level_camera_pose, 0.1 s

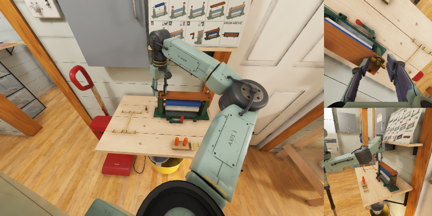R -9 347 498, 0 100 0, -87 0 -50, 47. Base. Head 21 43. Camera 540, 0 69 73, 100 0 0
R498587375500600500413500450047 B500500500 E500500

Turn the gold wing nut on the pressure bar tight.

R498587375500600500413500450012 E499499
